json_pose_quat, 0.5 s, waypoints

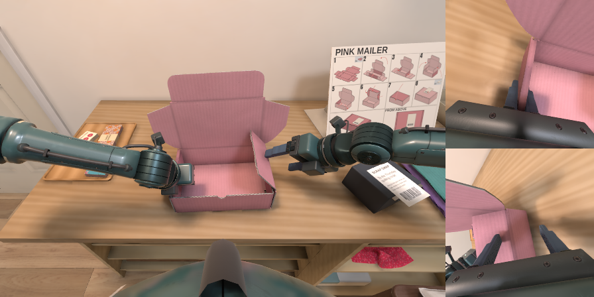R 477 -154 95, 45 54 -71, 2 -80 -60, 80. L 469 122 25, 52 -3 -85, 3 -100 5, 9. Base. Head 0 45. Camera 110 0 502, 71 0 -70, 0 -100 0
{"right": {"position": [0.477, -0.154, 0.095], "rotation": [0.311, -0.922, 0.064, -0.221], "gripper": 0.080}, "left": {"position": [0.469, 0.122, 0.025], "rotation": [0.022, 0.962, 0.021, 0.270], "gripper": 0.009}, "base": [0.000, 0.000, 0.000], "head": [0.001, 0.781]}

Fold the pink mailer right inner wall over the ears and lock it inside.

{"right": {"position": [0.476, -0.103, 0.068], "rotation": [0.157, -0.959, 0.022, -0.234], "gripper": 0.071}, "left": {"position": [0.468, 0.122, 0.021], "rotation": [0.023, 0.961, 0.023, 0.275], "gripper": 0.001}, "base": [-0.001, 0.000, 0.000]}
